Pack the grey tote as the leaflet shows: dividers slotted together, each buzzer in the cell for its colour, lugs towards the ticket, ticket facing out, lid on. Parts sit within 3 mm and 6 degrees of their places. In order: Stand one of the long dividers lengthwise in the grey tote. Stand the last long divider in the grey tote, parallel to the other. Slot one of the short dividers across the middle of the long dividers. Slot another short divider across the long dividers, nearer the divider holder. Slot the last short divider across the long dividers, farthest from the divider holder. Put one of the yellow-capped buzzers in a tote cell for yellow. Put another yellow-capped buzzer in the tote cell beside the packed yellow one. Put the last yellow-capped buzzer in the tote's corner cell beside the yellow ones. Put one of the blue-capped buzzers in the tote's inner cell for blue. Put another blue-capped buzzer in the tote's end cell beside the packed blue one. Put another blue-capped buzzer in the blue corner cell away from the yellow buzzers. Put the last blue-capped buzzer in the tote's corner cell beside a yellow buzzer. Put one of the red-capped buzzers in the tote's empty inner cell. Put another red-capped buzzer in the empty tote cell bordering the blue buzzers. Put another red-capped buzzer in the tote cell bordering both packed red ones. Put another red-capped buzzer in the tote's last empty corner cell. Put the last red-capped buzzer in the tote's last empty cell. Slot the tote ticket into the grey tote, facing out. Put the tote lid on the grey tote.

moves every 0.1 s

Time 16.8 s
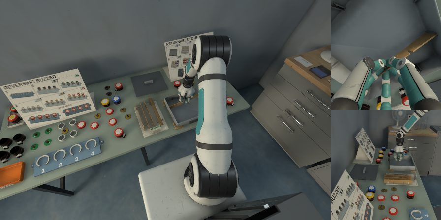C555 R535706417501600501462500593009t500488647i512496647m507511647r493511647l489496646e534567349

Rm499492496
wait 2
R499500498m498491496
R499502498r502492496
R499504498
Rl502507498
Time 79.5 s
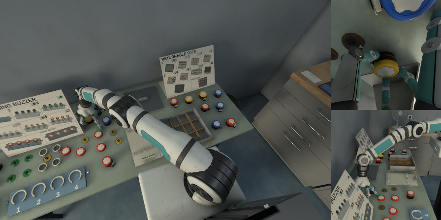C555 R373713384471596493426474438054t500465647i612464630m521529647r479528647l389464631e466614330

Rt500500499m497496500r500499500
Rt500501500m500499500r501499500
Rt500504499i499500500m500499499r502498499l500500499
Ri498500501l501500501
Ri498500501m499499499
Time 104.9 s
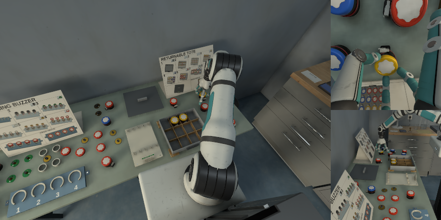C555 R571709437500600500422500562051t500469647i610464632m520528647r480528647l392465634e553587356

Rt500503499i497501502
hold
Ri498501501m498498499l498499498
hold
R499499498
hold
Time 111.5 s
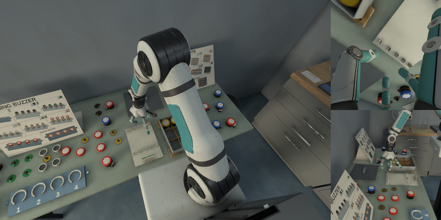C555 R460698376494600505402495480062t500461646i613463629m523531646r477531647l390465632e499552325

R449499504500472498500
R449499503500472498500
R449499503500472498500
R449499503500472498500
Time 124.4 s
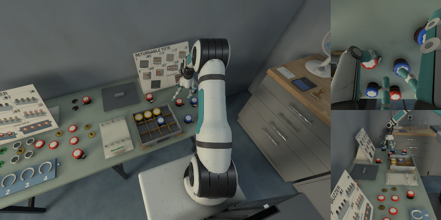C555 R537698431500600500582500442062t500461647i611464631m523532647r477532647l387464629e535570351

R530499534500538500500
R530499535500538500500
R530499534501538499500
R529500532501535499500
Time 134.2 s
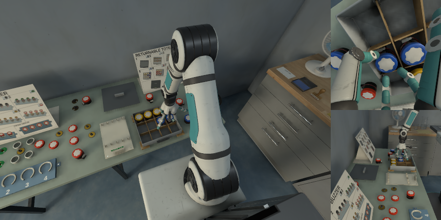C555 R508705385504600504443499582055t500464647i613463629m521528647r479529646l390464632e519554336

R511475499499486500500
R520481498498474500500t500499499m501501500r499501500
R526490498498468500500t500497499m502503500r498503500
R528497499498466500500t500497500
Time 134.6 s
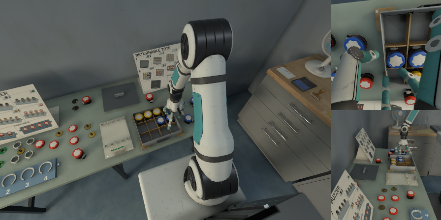C555 R517698385502600503416500554059t500462646i613464629m522530647r478530646l390464632e524548332

R528499499498465500500
R527499498498465500500
R527499498499465500500
R528500498499465500500
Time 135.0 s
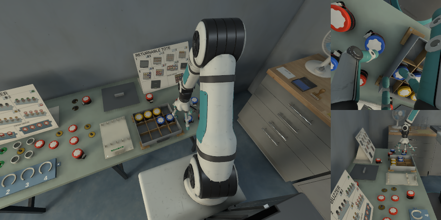C555 R529698384501600501400501503062t500461647i613464629m523531647r477531646l390464632e531548332

R527500499499465500500
R525501499499468500500
R519506499499476500500
R512512499500485500500
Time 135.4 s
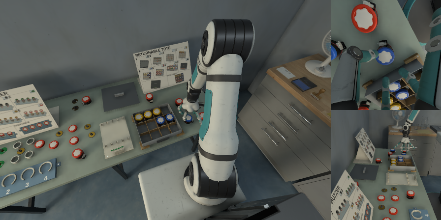C555 R538701384500600500408500462062t500461647i613464629m523531647r477531646l390464632e536549333

R505509499500493500500
hold
hold
hold
R501499499
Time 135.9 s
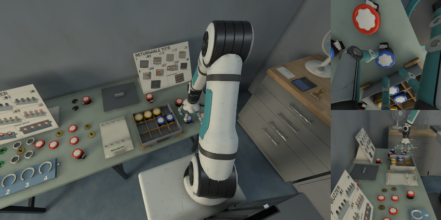C555 R539702384500600500409500459062t500461647i613464629m523531647r477531646l390464632e537550335

R501504499
R500511500
R500515500
R501516500
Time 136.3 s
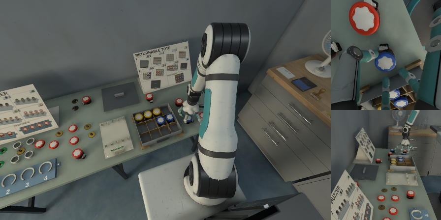C555 R539706384500600499409500459062t500461647i613464629m523531647r477531646l390464632e537553338

R501511499501500500500
R500504499
hold
hold
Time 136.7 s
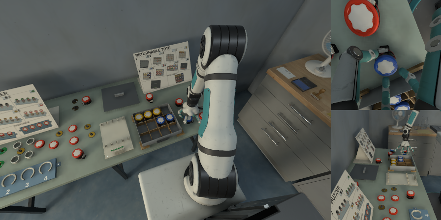C555 R539710384500600500409500459062t500461647i613464629m523531647r477531646l390464632e537555340

Rt500504500m498497500r502498500l497499497
Rt500506500m497496500r504495500
Rt500506500m497496500
Rt500506500m497496500r503496500
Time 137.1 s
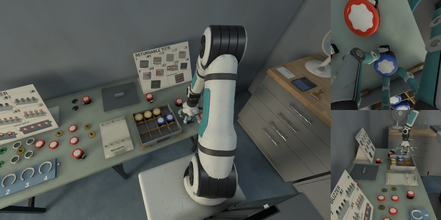C555 R539710384500600500409500459052t500467647i613464629m520528647r480528647l390464632e537555340

Rt500502500m497496500r503496500
Rt500502499m499499499r501499499
Rt500503498i497501503m499499499r501498499l499499499
Ri495501504
Rt500503499i495502505l501500500
Ri496501503l501501501
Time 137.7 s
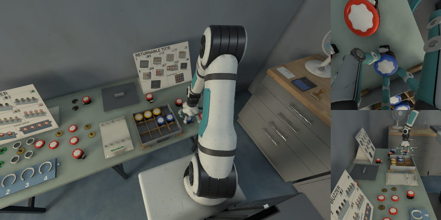C555 R539710384500600500409500459051t500467646i609465633m520527647r480527647l390464632e537555340

hold
Rl503501503
Ri499500501l503501502
R501493499l501500501
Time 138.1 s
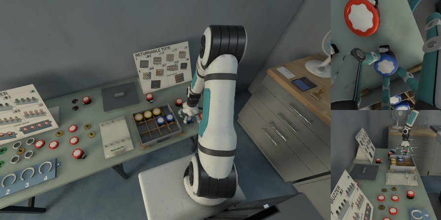C555 R539709384500600500409500459051t500467647i606465635m520527647r480527647l394466635e537555340

R501480499
R498469497500503500500
R493463494499509500500
R486469489499519500500
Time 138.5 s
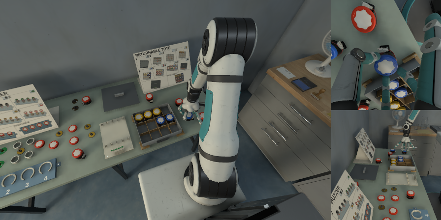C555 R537696383500600500405500468051t500467647i606465635m520527647r480527647l392465634e536547331

R478484485499529501500
R473496481498535501500
R472499480497537500500
R472499480497537500500
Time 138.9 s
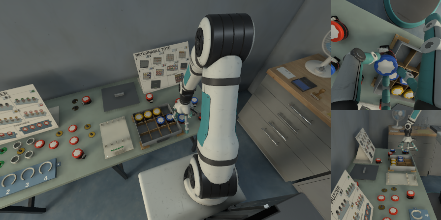C555 R525694375499600497402500521051t500467647i606465635m520527647r480527647l392465634e531543326

R473499480498537500500
R477501483498532500500
R483505487498524500500
R490505492499514500500
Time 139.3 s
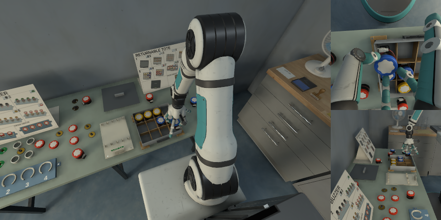C555 R515695368499600495420502560051t500467647i606465635m520527647r480527647l392465634e526543324

R497502496500506501500
R501500498500501501500
hold
hold
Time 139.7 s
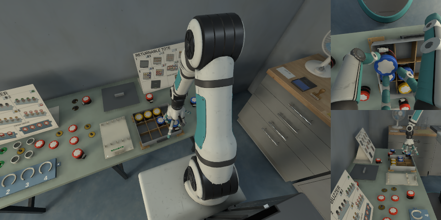C555 R515696368498600495422501562051t500467647i606465635m520527647r480527647l392465634e525543325

R501508501
R501517502500499501500
R501519501
R501517500
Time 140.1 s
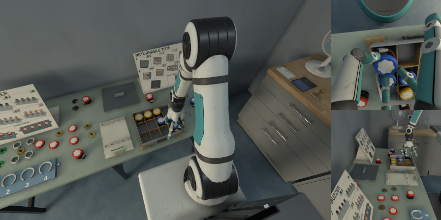C555 R515703368497600495421501561051t500467647i606465635m520527647r480527647l392465634e525547330

R501516499
R501514499t500502499r501499499
R501508500t500501500m500499500r501500500
Rt500499500m500501500r500501500
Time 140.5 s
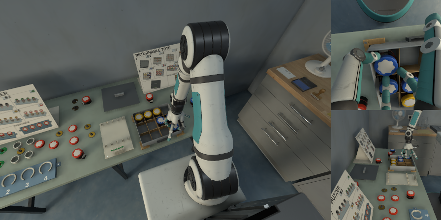C555 R515708368497600495421501561052t500467647i606465635m520528647r480528647l392465634e524551334

hold
Rt500499500m501501500r499501500
Rt500498500m501501500r499501500
Ri504499497l497499498
Ri505499495l496499497
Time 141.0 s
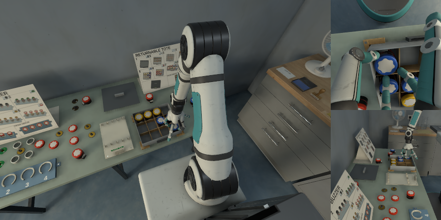C555 R515708368497600495421501561055t500464647i608465634m521529647r479529647l391465633e524551334

Ri505499495l496499496
Ri503499497l497499497
Ri502499498
R501498499
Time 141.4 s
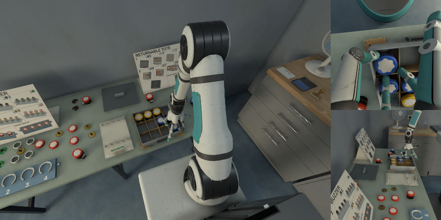C555 R515708368497600495421501561056t500464647i608465633m521529647r479529647l388464630e524551334

R501488500500499500500i504499496l499500499
R503478503500497500500i504499496
R512477514501489500500
R520482527501479500500t500499500m501501500r499501500
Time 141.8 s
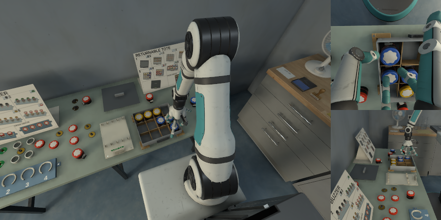C555 R518700373498600496414500551056t500464647i608465633m521529647r479529647l387464629e526547330

R526490536501472501500t500497500m502502500r498502500
R528497539501469501500
R529500539502469500500
R529499539502468500500
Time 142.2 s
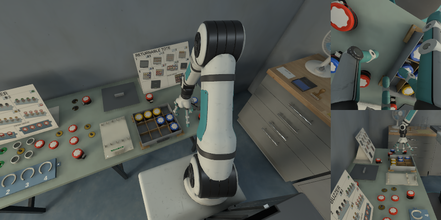C555 R530698390498600496400499506061t500461647i608465633m523531647r478531647l387464629e532550335

R529499539502468500500
R528500539502468500500
R528500539502468500500
R529499539502468500500
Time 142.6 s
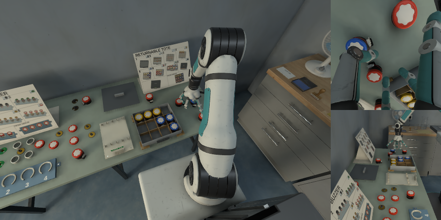C555 R543699408499600498409498458061t500461647i608465633m523531647r478531647l387464629e538558342

R528499538502469500500
R525500535502471499500
R518506525502479499500
R510512514501488500500
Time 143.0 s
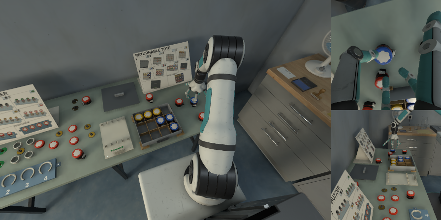C555 R552701422500600499431499428061t500461647i608465633m523531647r478531647l387464629e543566348

R504509505
hold
hold
hold
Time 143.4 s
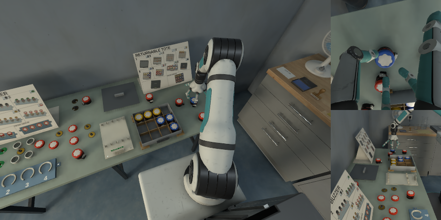C555 R553702422500600499432499426061t500461647i608465633m523531647r478531647l387464629e544569350

hold
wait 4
R500507500501499499500
R499514500
R499516500
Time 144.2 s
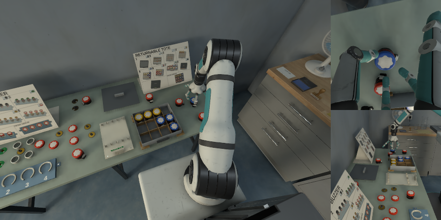C555 R553706423501600500433501426061t500461647i608465633m523531647r478531647l387464629e544571351

R500513499
R501508499
hold
R500499499
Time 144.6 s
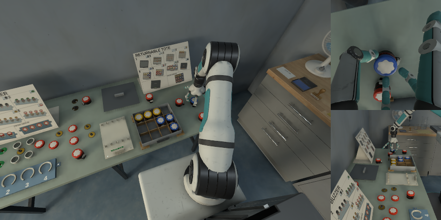C555 R553710423501600500433501426061t500461647i608465633m523531647r478531647l387464629e544574352

Rt500503500i505498496m498498500r501498500
Rt500506500m496495500r503496500
Rr503496500
Rt500506500m496495500r503496500
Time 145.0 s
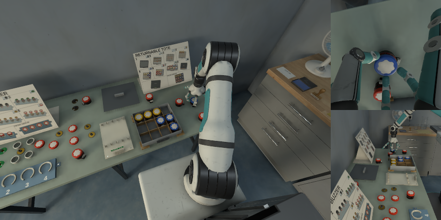C555 R553709423501600500433501426053t500466647i612464630m520528647r480528647l387464629e544573352

Rt500505500m497496500r503495500
Rt500503499i499500501m498497499r502498499l501500501
Ri497501503l503501503
Ri495502504l505501504
Rl505501504
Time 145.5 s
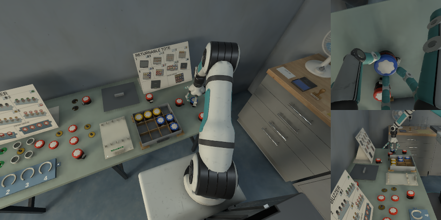C555 R553709423501600500433501426051t500467647i610464632m520527647r480527647l390464631e544573352

Ri496501503l504501503
hold
R500497499
R500486499
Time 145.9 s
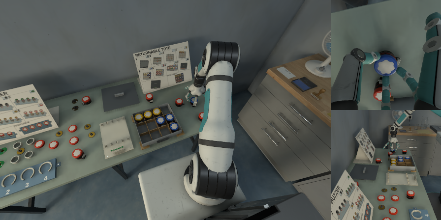C555 R553709423501600500433501426051t500467647i606465635m520527647r480527647l393465634e544573352

R499473498
R493465496501498500500
R484464493501496501500
R469476487502494501500
